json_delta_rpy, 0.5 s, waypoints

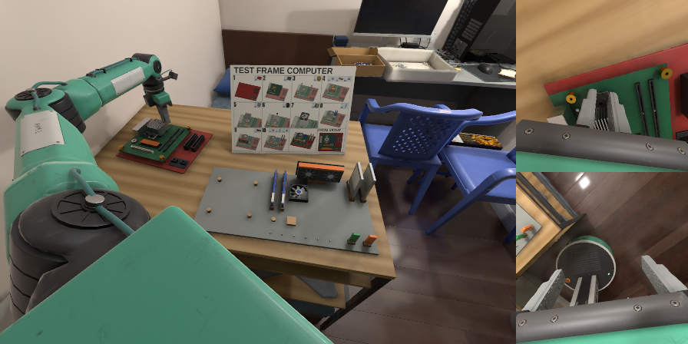R 441 -235 284, 0 0 -100, 0 -100 0, 110. L 463 827 59, 0 0 -100, -9 -100 0, 17. Base. Head 40 47. Camera 115 53 573, 52 44 -73, 64 -77 0

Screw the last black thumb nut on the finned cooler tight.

{"right": {"position": {"x": 0.2, "y": 0.3, "z": -0.1}}, "left": {"position": {"x": -2.8, "y": 6.6, "z": -0.8}, "rotation": {"roll": 0.0, "pitch": -0.2, "yaw": 58.4}}, "base": {"forward": 0.0, "left": 0.1, "turn_left": 0.0}}
